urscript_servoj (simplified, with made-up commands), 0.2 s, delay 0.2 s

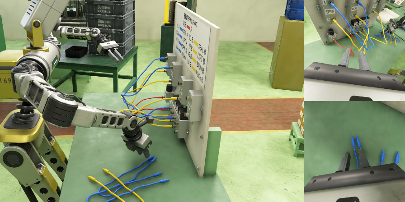R joints 90 61 -116 105 -96 37 0, 477 -232 52, 33 34 -88, 71 -70 0, 26. L joints 76 110 -75 122 -43 43 -52, 380 339 281, 61 -60 -52, -71 -71 0, 25. Torso joints 413. Base. Camera 383 -1331 758, 10 91 -39, 99 -9 3
right: servoj([1.5791, 1.0603, -2.0261, 1.8266, -1.6841, 0.6449, -0.0077])
right: rq_move(194)
left: servoj([1.3323, 1.9270, -1.3127, 2.1351, -0.7454, 0.7518, -0.9089])
left: rq_move(196)
set_torso([0.413])
set_base([0.000, 0.000, 0.0000])

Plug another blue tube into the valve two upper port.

right: servoj([1.5183, 0.9978, -2.0314, 1.7852, -1.7487, 0.5937, 0.0549])
left: servoj([1.3326, 1.9281, -1.3123, 2.1364, -0.7458, 0.7516, -0.9085])
